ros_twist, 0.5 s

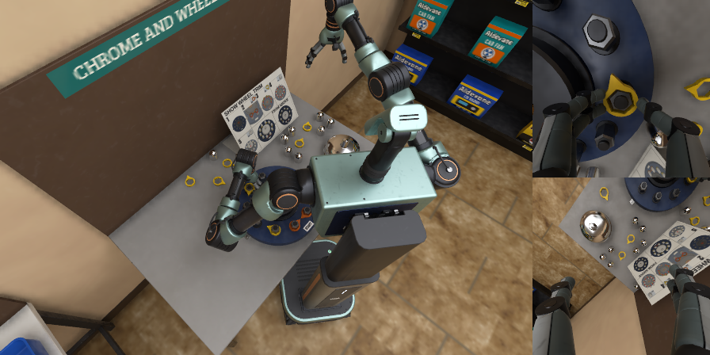R 622 -10 504, 0 0 -100, 0 100 0, 126, tips 0 -75 146, 12 74 147, -12 74 147. L 326 342 78, 0 0 -100, 52 85 0, 42, tips 0 30 145, 12 -29 146, -12 -28 146. Base. Camera -331 344 1292, 50 -6 -87, -12 -99 0

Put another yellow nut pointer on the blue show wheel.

right_twist: {linear: {x: -0.001, y: 0.000, z: 0.000}, angular: {x: 0.00, y: 0.00, z: 0.00}}
right_gripper: {position: 0.126}
right_thumb: {thumb_x: 0.000, thumb_y: 0.000, thumb_z: 0.000}
right_index: {index_x: 0.000, index_y: 0.000, index_z: 0.000}
right_middle: {middle_x: 0.000, middle_y: 0.000, middle_z: 0.000}
left_twist: {linear: {x: 0.000, y: 0.001, z: -0.043}, angular: {x: 0.00, y: 0.00, z: 0.00}}
left_gripper: {position: 0.028}
left_thumb: {thumb_x: 0.000, thumb_y: 0.020, thumb_z: 0.005}
left_index: {index_x: 0.000, index_y: -0.014, index_z: 0.003}
left_middle: {middle_x: 0.000, middle_y: -0.014, middle_z: 0.004}
cmd_vel: {linear: {x: 0.000, y: 0.000}, angular: {z: 0.000}}
